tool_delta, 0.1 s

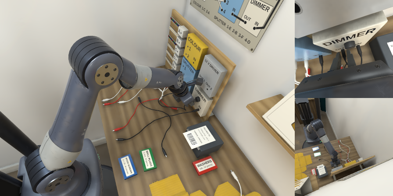R 222 626 520, 52 83 19, 35 0 -94, 20. Base. Camera 719, 2 76 65, 100 -2 0

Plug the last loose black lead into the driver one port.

R499500479499500502500 B500500500
